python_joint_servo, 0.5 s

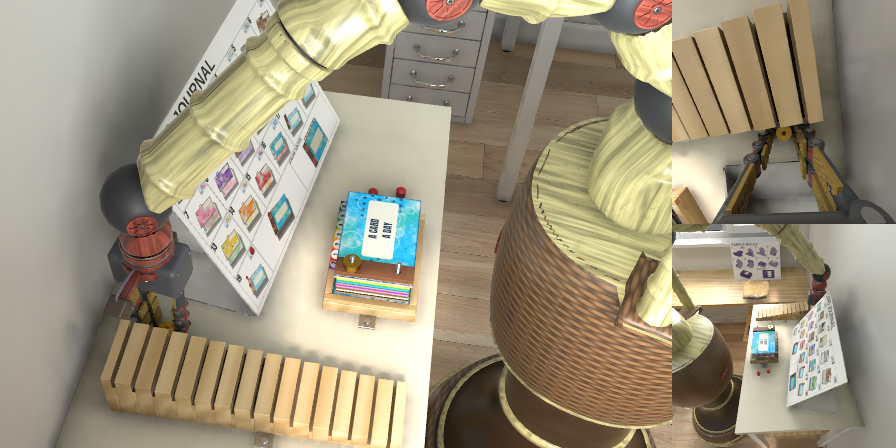R joints -39 36 34 66 -4 45 124, 563 412 822, 1 -5 -100, 99 13 1, 32. Torso joints 220. Camera 99 953 1876, 24 -59 -77, -90 -43 5
arm.servo_j([-0.676, 0.625, 0.588, 1.159, -0.064, 0.785, 2.160])
arm.gripper.move(0.032)
torso.move(0.220)

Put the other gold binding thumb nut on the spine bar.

arm.gripper.move(0.000)
